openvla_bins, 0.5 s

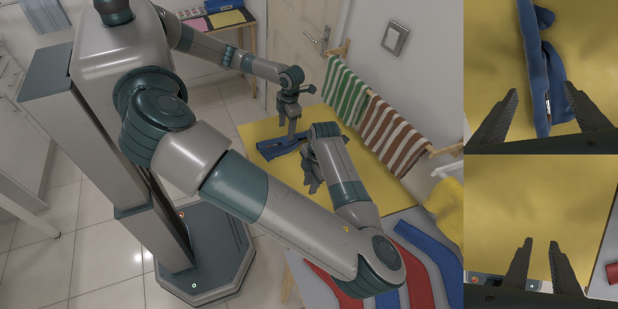R 271 111 887, 9 63 77, 29 72 -63, 27. L 230 -102 1083, 9 63 77, 28 73 -63, 74. Base. Camera 1641, -9 -63 -77

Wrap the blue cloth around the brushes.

123 124 134 127 120 116 42 106 122 135 116 193 157 124 128 128 128
